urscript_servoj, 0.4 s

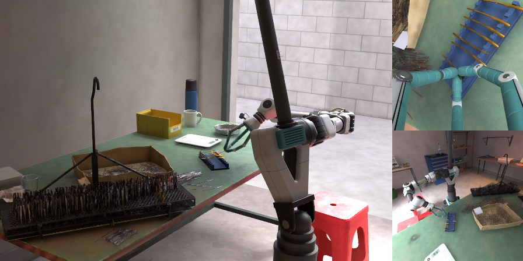R joints 75 79 -61 96 -55 59 -63, 641 -274 79, 32 67 -67, -28 -60 -74, 2, tips 0 -6 199, 6 3 200, -8 4 200. Torso joints 134. Base. Camera -1056 1460 843, 71 -65 -27, -67 -74 1
servoj([1.3119, 1.3809, -1.0663, 1.6683, -0.9624, 1.0258, -1.0944])
rq_move(253)
set_thumb([0.000, -0.006, 0.199])
set_index([0.006, 0.003, 0.200])
set_middle([-0.008, 0.004, 0.200])
set_torso([0.134])
set_base([0.000, 0.000, 0.0000])

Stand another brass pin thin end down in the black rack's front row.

servoj([1.4561, 1.3689, -1.0153, 1.8536, -1.2036, 1.1364, -0.9754])
rq_move(255)
set_thumb([0.000, -0.005, 0.199])
set_index([0.002, 0.001, 0.199])
set_middle([-0.004, 0.003, 0.198])
